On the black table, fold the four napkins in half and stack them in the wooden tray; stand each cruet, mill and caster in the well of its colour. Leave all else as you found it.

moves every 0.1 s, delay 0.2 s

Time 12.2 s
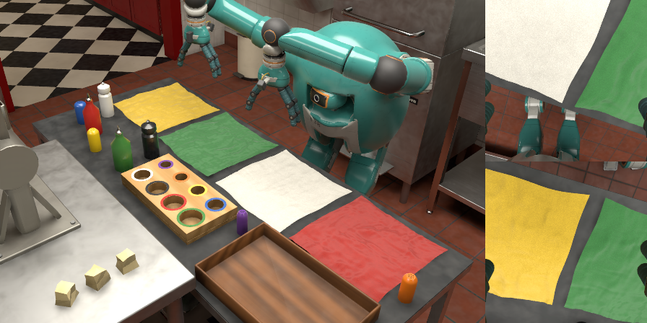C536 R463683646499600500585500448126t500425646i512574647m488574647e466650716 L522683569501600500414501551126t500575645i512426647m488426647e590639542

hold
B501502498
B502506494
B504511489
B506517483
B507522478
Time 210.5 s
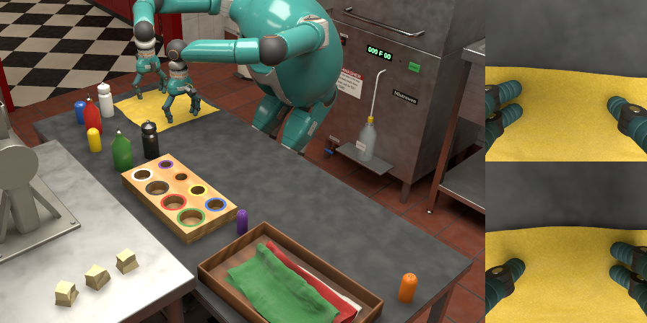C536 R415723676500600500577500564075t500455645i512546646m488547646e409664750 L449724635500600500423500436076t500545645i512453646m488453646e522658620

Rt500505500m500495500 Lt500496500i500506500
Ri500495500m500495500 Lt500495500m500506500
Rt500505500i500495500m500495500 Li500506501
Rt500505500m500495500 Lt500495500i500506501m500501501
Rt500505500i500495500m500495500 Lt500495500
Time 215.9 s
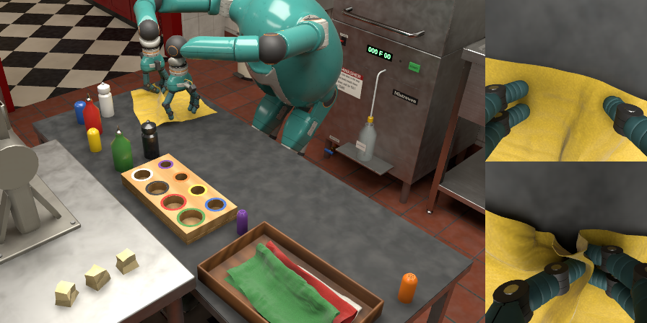C536 R419723678500600500577500564000t500508641i512519646m488523645e408664753 L449721636501600500423501436066t500542645i512459647m488459646e522656621

R504501503
R503500503
R503500502
R502499501
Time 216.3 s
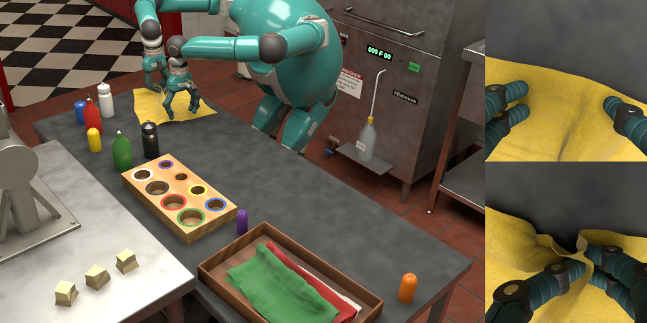C536 R420723680500600500577500564000t500508641i512518646m488523645e408664754 L449721636501600500423501436066t500542645i512459647m488459646e522656621

hold
R500499500
hold
hold
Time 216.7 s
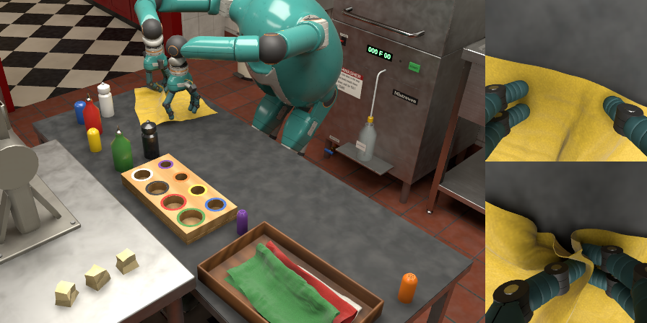C536 R421723680500600500577500564000t500508641i512519646m488523645e407664754 L449721636501600500423501436066t500542645i512459647m488459646e522656621

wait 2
R500498501
R501495501 L500499500
R500492500 L500497500
R499490499 L500496500
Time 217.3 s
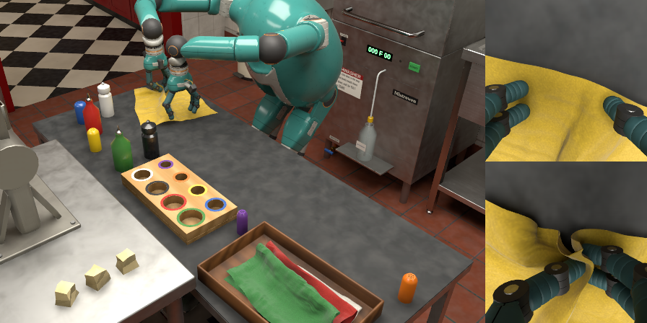C536 R421723680500600500577500564000t500508641i512519646m488523645e407663754 L449721636501600500423501436066t500542645i512459647m488459646e522656621

R497488499 L499496501
R496488498 L499496501
R496489497 L499496501
R497489497 L500496500
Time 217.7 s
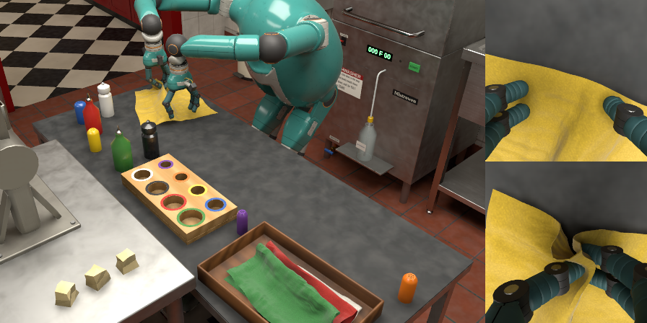C536 R421718680500600500577500564000t500508641i512519646m488523645e408662754 L449720636501600500423501436066t500542645i512459647m488459646e522656621

R497488497 L500496501
R497488497 L499496501
R496489497 L499497501
R496490498 L500497500
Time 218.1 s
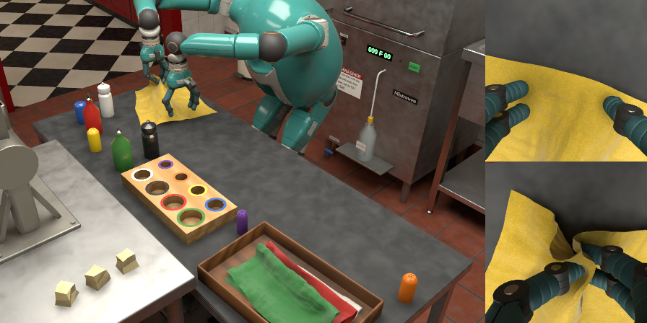C536 R419713679500600500577500564000t500508641i512519646m488523645e408659753 L449718636501600500423501436066t500542645i512459647m488459646e522655621

R497492498 L500497500
R498494498
hold
R500499499 L500500500
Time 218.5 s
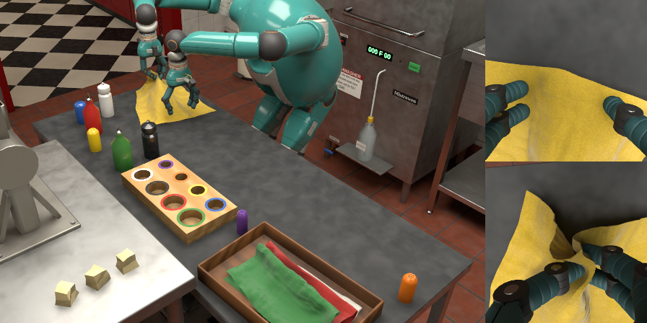C536 R417709678500600500577500564000t500508641i512519646m488523645e409658752 L448717636501600500423501436066t500542645i512459647m488459646e522654621

hold
hold
hold
L499501501500501500500
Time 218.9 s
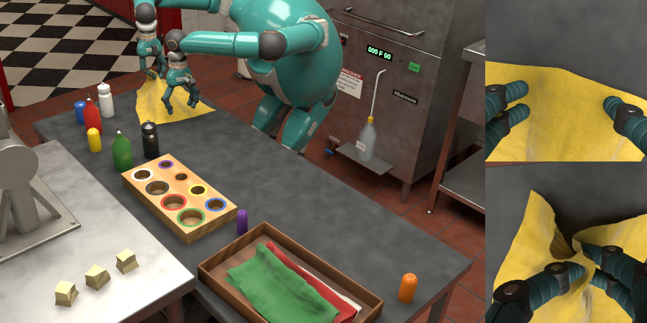C536 R417708677500600500577500564000t500508641i512519646m488523645e409657752 L448717636501600500423501436066t500542645i512459647m488459646e522654621

L497504503500505500500
L494509504500509500500
L493511505500511500500
L495512504500511500500
L497510502500507501500
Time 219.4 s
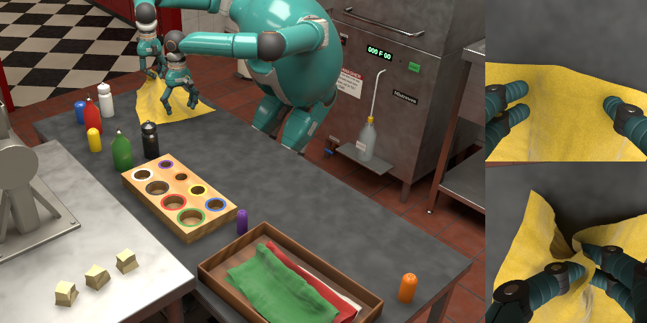C536 R417708677500600500577500564000t500508641i512519646m488523645e409657752 L447718637501600500419501442066t500542645i512459647m488459646e520655622

L499509501
L500508500500501500500
L500506500
L500503500
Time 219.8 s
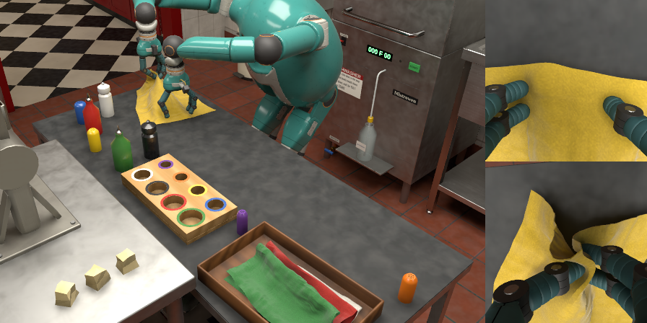C536 R417708677500600500577500564000t500508641i512519646m488523645e409657752 L446723638500600500413500451066t500542645i512459647m488459646e519658622

L500502500
Lt500495500i500505500m500505500
hold
Lt500495500
Lt500495500i500505500m500505500
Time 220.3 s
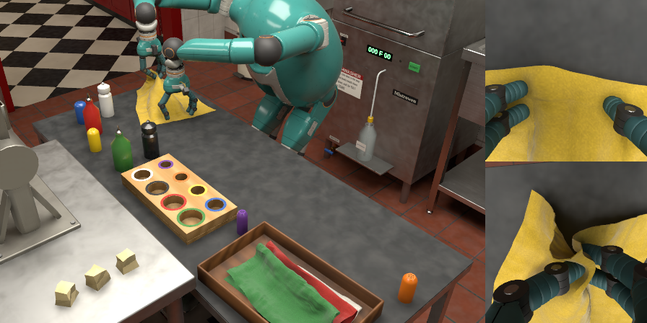C536 R417708678500600500577500564000t500508641i512519646m488523645e409657752 L446724638501600500413501451066t500542645i512459646m488460646e518659622

Lt500495500m500505500
Lt500495500i500501500
Lt500495500m500505500
Lt500495500
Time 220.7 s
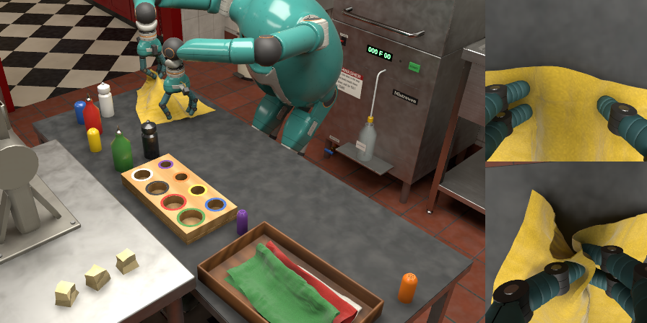C536 R417708678500600500577500564000t500508641i512519646m488523645e409657752 L446724639501600500413501451057t500535645i512460646m488462647e518659622

Lt500495500m500505500
Lt500495500m500501500
Lt500495500
Lt500495500
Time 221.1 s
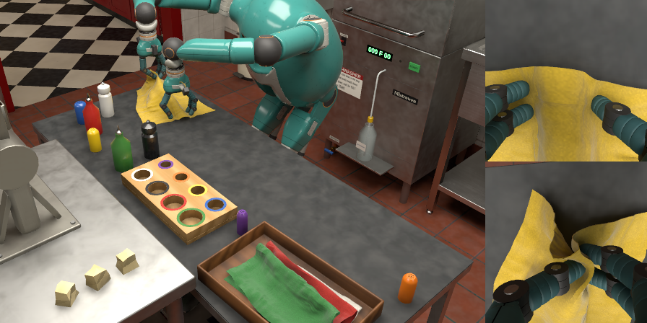C536 R417708678500600500577500564000t500508641i512519646m488523645e409657752 L446724638501600500413501451052t500530646i512460646m488463647e518659622

L500502500t500495500
Lt500494500m500501500
hold
Lt500494499
Lt500497499
Lt500487495i500510499m500510498
Lt500477490i500520497m500520496
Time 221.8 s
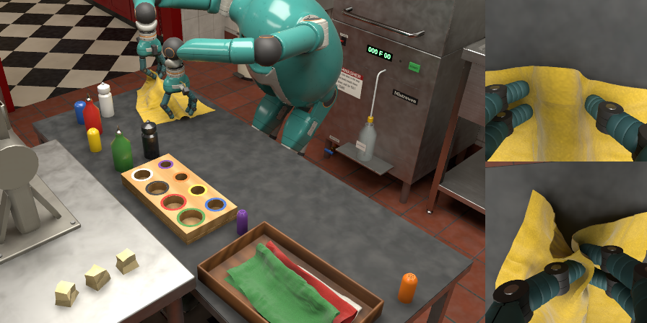C536 R417708678500600500577500564000t500508641i512519646m488523645e409657752 L446724638500600500413500451047t500525646i512460646m488462647e518659622

Lt500471486i500526495m500526494
Lt500477489i500524495m500521495
Lt500485494i500518496m500516496
Lt500491498i500513497m500512497
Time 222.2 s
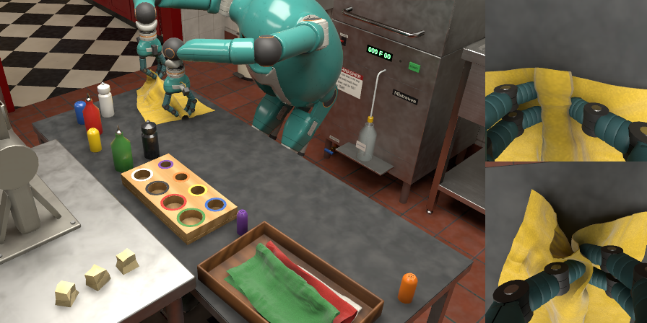C536 R417708678500600500577500564000t500508641i512519646m488523645e409657752 L446725638501600500413501451010t500503638i512475644m488479643e518659622

L500500500t500492498m500513497
Lt500490497i500513496m500514496
Lt500489496i500514495m500515495
Lt500489494i500515494m500516493
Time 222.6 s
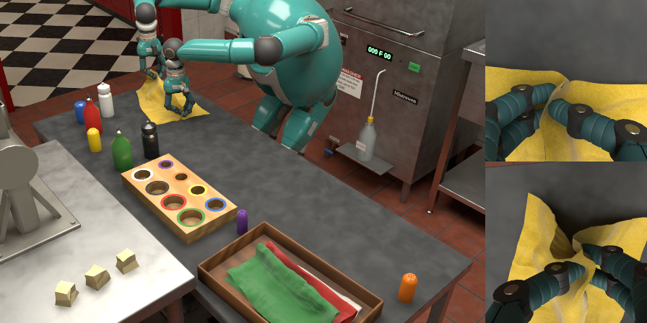C536 R417708678500600500577500564000t500508641i512519646m488523645e409657752 L446725639500600500413500451000t500494636i512484644m488485644e518659622

Lt500488494i500517494m500518493
Lt500488493i500517493
Lm500519492
Lt500487492i500518492
hold
hold
Li500519492m500520491
hold
hold
hold
L500503500
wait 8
R499497499 L501498499500499500500
R498494499 L501494499500498500500
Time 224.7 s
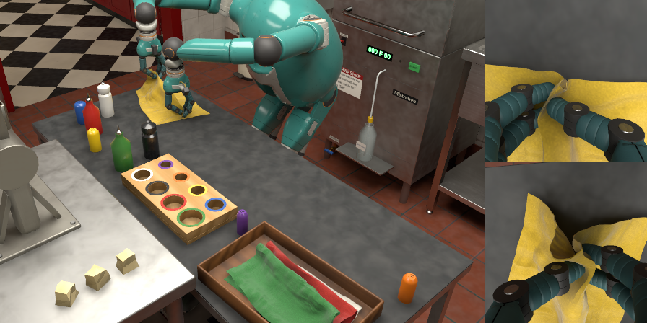C536 R417708678500600500577500564000t500508641i512519646m488523645e409657752 L446724639500600500413500451000t500492637i512483645m488484645e518659622

R497491498 L501487499500497500500
R497489498 L501481499500497500500
R498487498 L501479499500496500500
R498486498 L501480499500496500500
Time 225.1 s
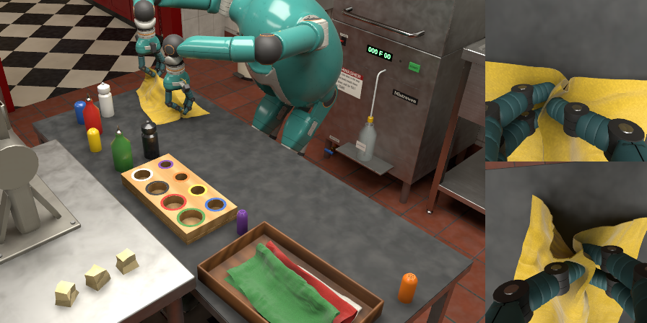C536 R416705677500600500577500564000t500508641i512519646m488523645e409656751 L446720638500600500414500448000t500492638i512483645m488484645e519657622

R499487499 L502480499500496500500
R499487499 L502480499500496500500
R499487499 L502480500500496500500
R499487499 L502480500500496500500
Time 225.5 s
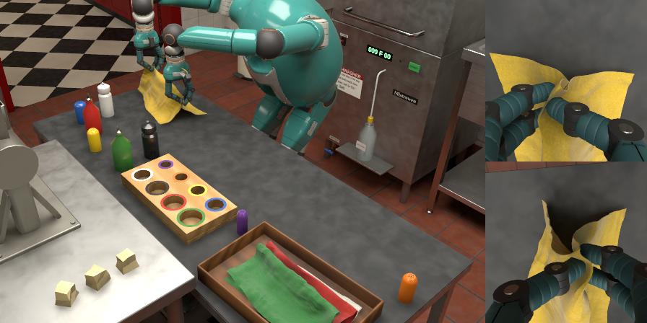C536 R416700676500600500577500564000t500508641i512519646m488523645e410654750 L447712638500600500418500443000t500492638i512483645m488484645e520653623

R499487499 L502480499500496500500
R499487499 L501479499500496500500
R499487500 L501480499500497500500
R500487500 L501480500500498500500
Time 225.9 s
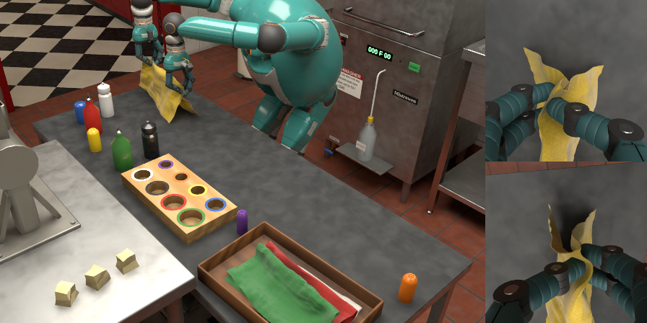C536 R415694676500600500577500564000t500508641i512519646m488523645e411651749 L447703638500600500421500438000t500492638i512483645m488484645e521649623

R500487500 L501480500
R500487499 L500480500e500488505
R500486499 L500480500
R500487500 L501480500
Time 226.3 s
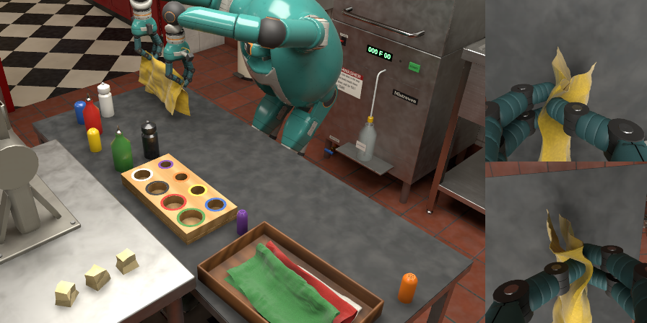C536 R415688676500600500577500564000t500508641i512519646m488523645e412649749 L448694637500600500423500436000t500492638i512483645m488484645e521645625

R499487500e504489498 L501480499
R499487500e505486500 L500480500
R500487500e505486500 L500480500
R500487500e505488499 L500481500
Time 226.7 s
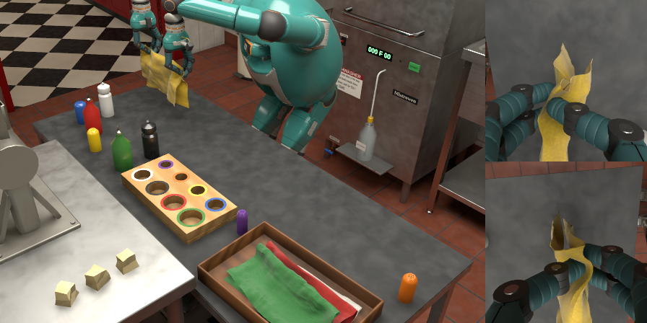C536 R415683676500600500577500564000t500508641i512519646m488523645e414645748 L448685637500600500423500436000t500492638i512483645m488484645e521641627

R500489500 L500484500
R499493500 L501489500
R499496500 L500493499
hold
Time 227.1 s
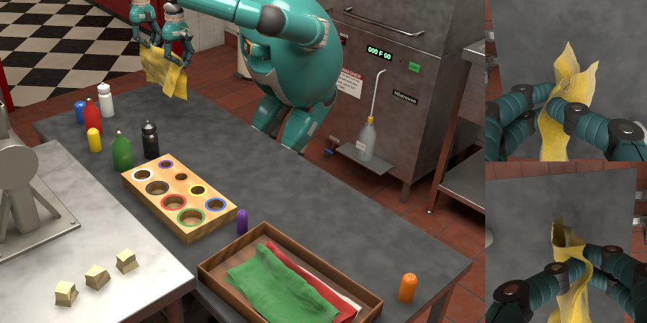C536 R415678676500600500577500564000t500508641i512519646m488523645e416641748 L448678637500600500423500436000t500492638i512483645m488484645e520638629

hold
hold
hold
hold
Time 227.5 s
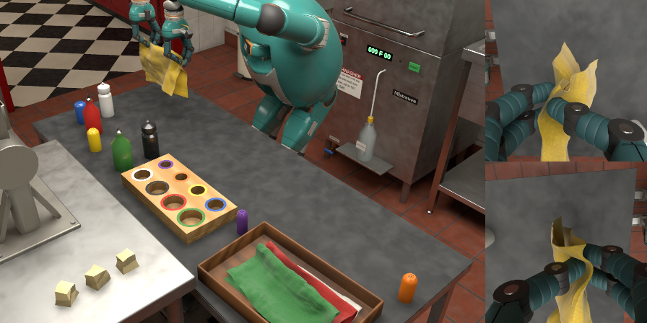C536 R415677676500600500577500564000t500508641i512519646m488523645e416640747 L448677637500600500423500436000t500492638i512483645m488484645e520637629

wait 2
R500497500 L500497500
R500493500e503493500 L500493500
R500488501e505488500 L500488500
R500485501e506487500 L500486500
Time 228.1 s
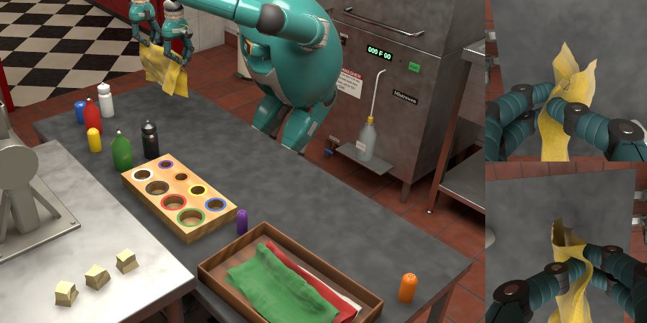C536 R415676676501600500577500564000t500508641i512519646m488523645e416640747 L448676637500600500423500436000t500492638i512483645m488484645e520637629

R500488500 L500488501
R500491500 L500490501
R499496500 L500495500
hold
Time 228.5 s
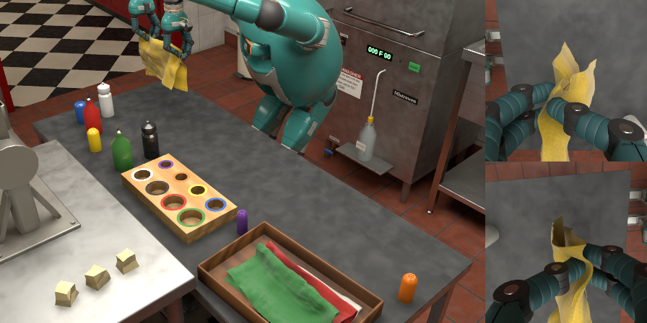C536 R415671676500600500577500564000t500508641i512519646m488523645e418635747 L448671637500600500423500436000t500492638i512483645m488484645e519634631

hold
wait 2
B500501500
B501503500
B501505500
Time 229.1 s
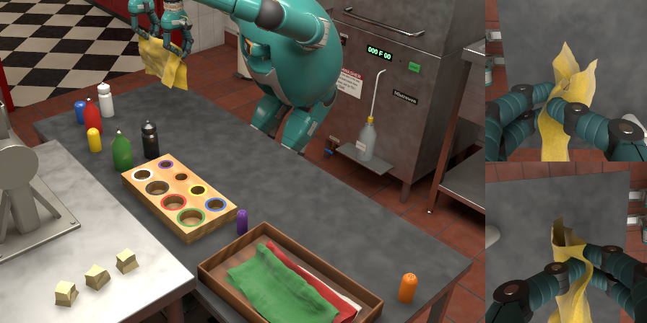C536 R415670676500600500577500564000t500508641i512519646m488523645e419635747 L448670637500600500423500436000t500492638i512483645m488484645e519634632

B501506500
B502508500
B502510500
R500500500 B502511500
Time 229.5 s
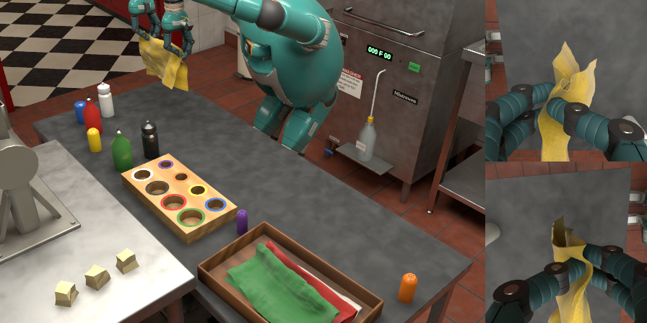C536 R416670674500600500577500564000t500508641i512519646m488523645e420635745 L449670636500600500423500436000t500492638i512483645m488484645e520634630

B503513500
B504514500
B504516500
B504518501
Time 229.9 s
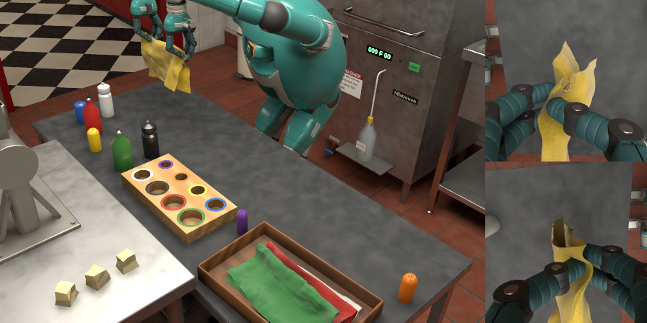C536 R418670670500600500577500564000t500508641i512519646m488523645e422635741 L451670632500600500423500436000t500492638i512483645m488484645e522634626

B504519501
B504520500
B504522500
B505524500
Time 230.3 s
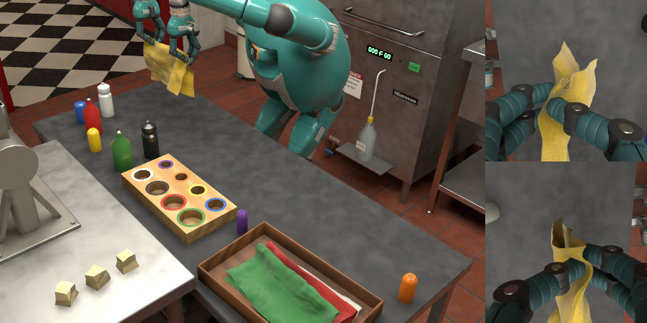C536 R422670663500600500577500564000t500508641i512519646m488523645e426635734 L455670624500600500423500436000t500492638i512483645m488484645e526634619

B506525500
B506526500
B506527501
B506528501
